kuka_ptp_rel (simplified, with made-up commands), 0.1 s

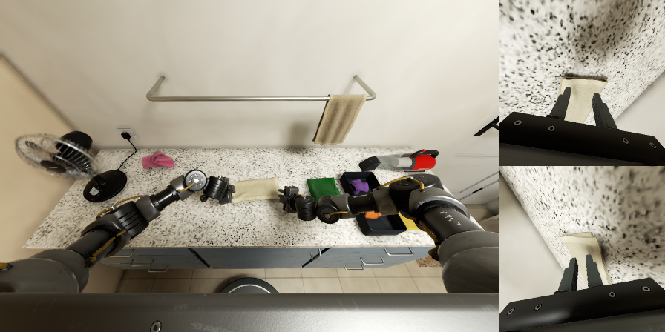R joints 60 33 -120 96 15 -45 15, 555 -156 321, 70 27 -66, -70 5 -72, 16. L joints 39 20 -59 89 -55 -58 33, 551 95 333, 43 -15 -89, 90 19 40, 40. Torso joints 937. Base. Head 0 50. Camera 128 0 1042, 64 0 -77, 0 -100 0

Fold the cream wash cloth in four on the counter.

R: PTP_REL {A1 1.19, A2 0.74, A3 0.70, A4 0.93, A5 -3.53, A6 1.25, A7 1.67}
L: PTP_REL {A1 0.11, A2 1.42, A3 0.86, A4 1.31, A5 -1.16, A6 0.94, A7 0.21}
